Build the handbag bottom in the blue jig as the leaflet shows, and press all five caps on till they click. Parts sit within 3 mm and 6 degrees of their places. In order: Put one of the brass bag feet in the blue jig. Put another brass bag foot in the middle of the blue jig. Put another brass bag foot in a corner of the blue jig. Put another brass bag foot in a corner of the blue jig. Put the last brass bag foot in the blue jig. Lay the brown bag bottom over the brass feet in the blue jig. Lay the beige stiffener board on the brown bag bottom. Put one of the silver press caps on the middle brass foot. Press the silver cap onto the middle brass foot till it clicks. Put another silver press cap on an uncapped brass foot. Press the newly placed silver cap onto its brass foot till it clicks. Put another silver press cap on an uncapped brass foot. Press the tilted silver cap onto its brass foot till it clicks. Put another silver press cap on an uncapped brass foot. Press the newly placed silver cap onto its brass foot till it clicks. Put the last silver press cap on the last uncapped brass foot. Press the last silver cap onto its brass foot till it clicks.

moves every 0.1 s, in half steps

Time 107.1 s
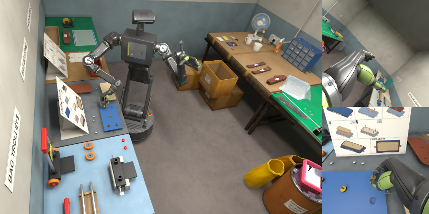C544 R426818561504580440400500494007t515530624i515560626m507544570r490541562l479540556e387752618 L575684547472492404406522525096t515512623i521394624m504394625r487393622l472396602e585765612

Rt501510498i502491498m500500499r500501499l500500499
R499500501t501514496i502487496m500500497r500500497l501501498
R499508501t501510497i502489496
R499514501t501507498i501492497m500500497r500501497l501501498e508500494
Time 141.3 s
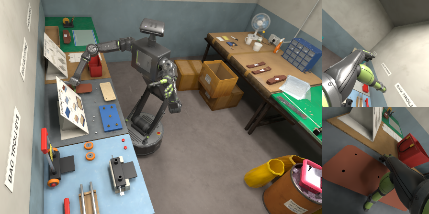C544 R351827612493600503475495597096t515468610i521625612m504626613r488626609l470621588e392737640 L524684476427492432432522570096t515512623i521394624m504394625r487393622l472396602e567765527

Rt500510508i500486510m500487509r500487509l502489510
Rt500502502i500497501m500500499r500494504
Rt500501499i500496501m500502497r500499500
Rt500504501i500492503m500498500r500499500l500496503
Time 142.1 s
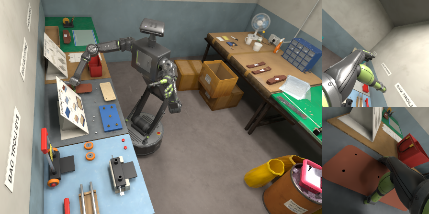C544 R351827612493600503475495597096t516477617i521617618m504615620r488617616l472607601e392737640 L524684476427492432432522570096t515512623i521394624m504394625r487393622l472396602e567765527

Rt499507503i499487505m500494502
R501496501t500508503
R501490501
R500486503496502499500t499510503i500486505m500495501
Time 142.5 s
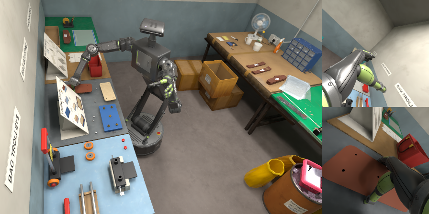C544 R351826612493600503475495597096t516478617i521615619m504613621r488616616l473602603e392736640 L524684476427492432432522570096t515512623i521394624m504394625r487393622l472396602e567765527

R500484503
R500486503t497511503i500485505m500494501r500497501
R500490503499500499500
Rt496512504i499483506m500492502l499502499
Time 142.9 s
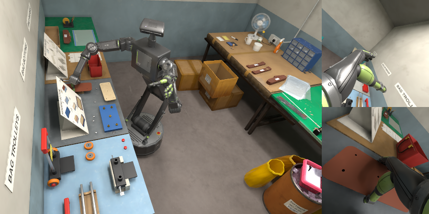C544 R351824612494600501476497597096t516479618i521616619m504613621r488616616l473602603e391734642 L524684476427492432432522570096t515512623i521394624m504394625r487393622l472396602e567765527

hold
Rt497513504i499482506
Rt497515505m501492502l499500500
Rt498516505i500482506r501496502l499502499
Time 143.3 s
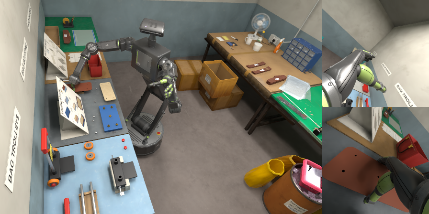C544 R351824612494600501476498597096t515478618i521615619m504613622r488616616l472603603e391734642 L524684476427492432432522570096t515512623i521394624m504394625r487393622l472396602e567765527

Rt497517505i500481506m501491502
Rt498519505l500502499
R503490500499500501500t498520505i499480506r500495502
R503476500496500501500
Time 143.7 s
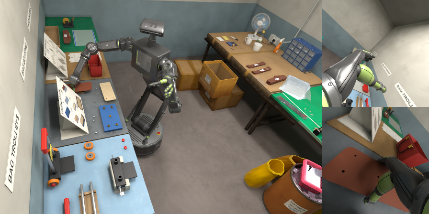C544 R351823612494600501476498597096t515479618i521615619m504613622r488616616l472605602e391734642 L524684476427492432432522570096t515512623i521394624m504394625r487393622l472396602e567765527

R501464501494500500500t498521506i499479507m500489502r500494502
R501460501494500497500
R501462501494500497500t498522506i499477507
R501464501493500499500t498524506m501489502
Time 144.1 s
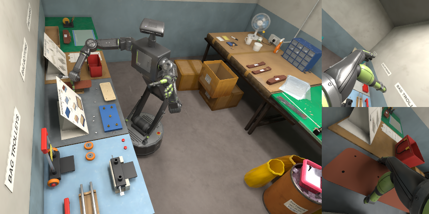C544 R351816612495600497476502597096t515479618i521615620m504613622r488615616l472605602e389729647 L524684476427492432432522570096t515512623i521394624m504394625r487393622l472396602e567765527

R501458501
R503450503t498526507i499476507m501488502r500494502
R503440500
R501430499t499528507i499475507m500487502r500493503
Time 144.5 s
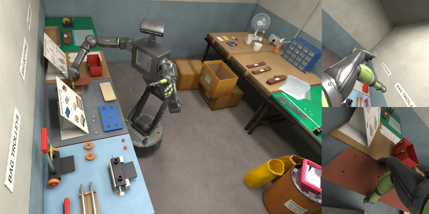C544 R352805612495600494476504597096t515478618i521615620m504613622r488615616l472605602e388723651 L524684476427492432432522570096t515512623i521394624m504394625r487393622l472396602e567765527

R503420497
R503406494t499531507i499474507m500487502e502456510
R510402496499496499500e503450514
R524408501499492499500t498532507i499473507m501486502r501492503
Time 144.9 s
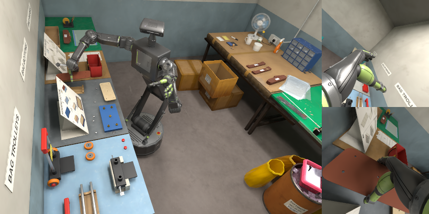C544 R352786610495600494474505597096t515478618i521615620m504612622r487615617l472605602e388713655 L524684476427492432432522570096t515512623i521394624m504394625r487393622l472396602e567765527

R548440510500488500500t498533507i499472507
R577480518501482501500
R597512521501476501500t498535507i499471507m501485502r500491503
R604524516500472500500
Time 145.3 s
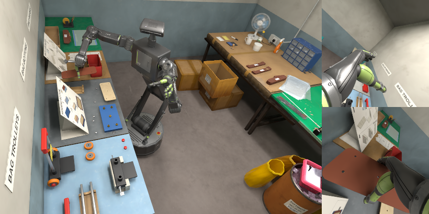C544 R367780613495600494462504592096t515479618i521614620m504612622r488615617l472605602e388709664 L524684476427492432432522570096t515512623i521394624m504394625r487393622l472396602e567765527

R602526506500470500500t498536507i500470507m501484502
R597528494500468500500
R592528483499466501500e499504466
R584528473499466501500e502498449
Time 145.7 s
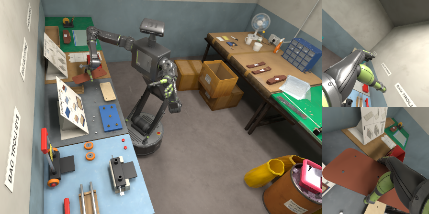C544 R388787612495600492441503580096t515479618i521614620m504612622r487615617l472605602e388711662 L524684476427492432432522570096t515512623i521394624m504394625r487393622l472396602e567765527

R580528466500464500500e504504435
R577528457500464500500
R575526450499464501500
R574528449499464501500
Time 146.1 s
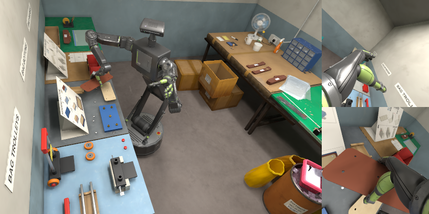C544 R405793602496599491421503562096t516479618i521614620m504612622r487615617l472605602e390713646 L524684476427492432432522570096t515512623i521394624m504394625r487393622l472396602e567765527

R573528450500464500500t497536507i499470507r501490503
R570526451500462500500
R568526449499462501500
R570526448499464501500e541520420
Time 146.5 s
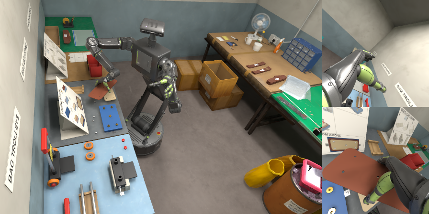C544 R421800590497599490407501537096t516478618i521614620m504612622r488614617l472605602e395717628 L524684476427492432432522570096t515512623i521394624m504394625r487393622l472396602e567765527

R567526445499464501500e542514424
R560522441499464501500
R554520435499464501500
R548522430499464501500
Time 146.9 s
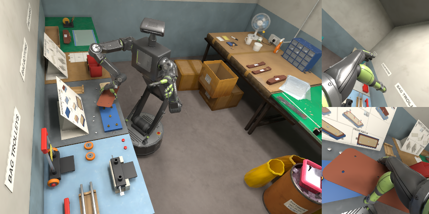C544 R434805577499599489401500511096t516478618i521614620m504612622r488614617l472605602e405721613 L524684476427492432432522570096t515512623i521394624m504394625r487393622l472396602e567765528

R541514420499466501500t497536507m501483503e533522460
R532510409499466501500e531528471
R524508403499468501500e532518470
R515504398497470500500e536506468
